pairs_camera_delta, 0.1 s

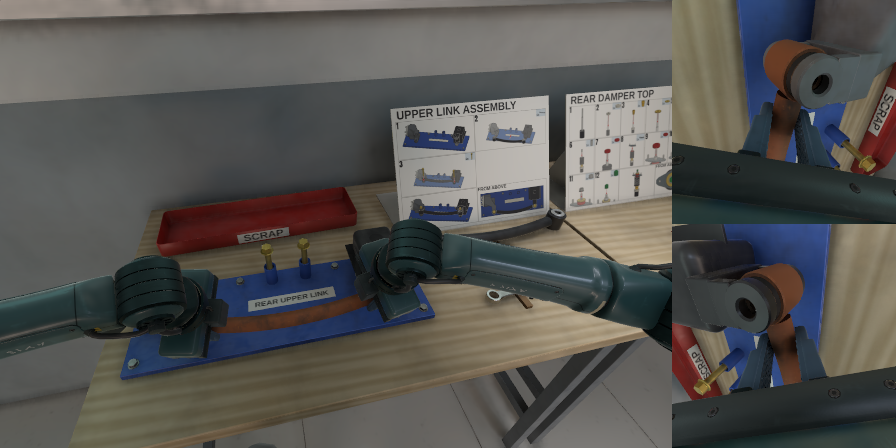R 59 127 581, -17 46 87, 37 85 -38, 24. L -199 163 536, -2 44 90, -1 -90 44, 25. Base. Head -11 39. Camera 538, 0 -78 -63

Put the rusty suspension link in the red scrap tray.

R: position x=+3 y=+8 z=-12 rotation rx=-0.1 ry=+0.0 rz=+0.0 grip=-24 | L: position x=+3 y=+9 z=-12 rotation rx=-0.2 ry=+0.1 rz=+0.1 grip=-25 | base forward=+0 left=+0 turn_left=+0.0 | head pan=+0.1 tilt=+0.0
